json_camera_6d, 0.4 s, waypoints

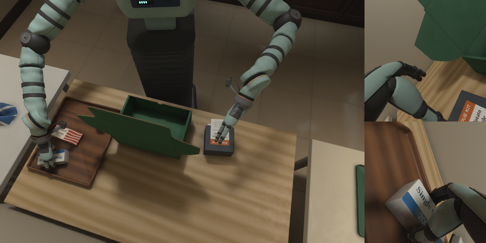R -549 156 899, -22 41 88, 14 91 -39, 50, tips 13 8 105, 18 70 106, 3 70 106. L 150 33 753, -11 58 80, 50 -67 56, 81, tips 13 10 103, 20 -89 104, 5 -89 105. Base. Camera 903, -2 -39 -92
{"right": {"position": [-0.549, 0.156, 0.899], "rotation": [0.965, -0.041, 0.260, 0.143, 0.909, -0.391], "gripper": 0.050, "thumb": [0.013, 0.008, 0.105], "index": [0.018, 0.070, 0.106], "middle": [0.003, 0.070, 0.106]}, "left": {"position": [0.150, 0.033, 0.753], "rotation": [-0.860, -0.463, 0.214, 0.497, -0.666, 0.556], "gripper": 0.081, "thumb": [0.013, 0.010, 0.103], "index": [0.020, -0.089, 0.104], "middle": [0.005, -0.089, 0.105]}, "base": [0.000, 0.000, 0.000]}

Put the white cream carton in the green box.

{"right": {"position": [-0.549, 0.154, 0.893], "rotation": [0.965, -0.040, 0.260, 0.143, 0.909, -0.391], "gripper": 0.032, "thumb": [0.013, 0.023, 0.103], "index": [0.018, 0.059, 0.104], "middle": [0.003, 0.062, 0.104]}, "left": {"position": [0.149, 0.033, 0.753], "rotation": [-0.860, -0.463, 0.214, 0.497, -0.666, 0.556], "gripper": 0.081, "thumb": [0.013, 0.010, 0.103], "index": [0.020, -0.089, 0.104], "middle": [0.005, -0.090, 0.105]}, "base": [0.000, 0.000, 0.000]}
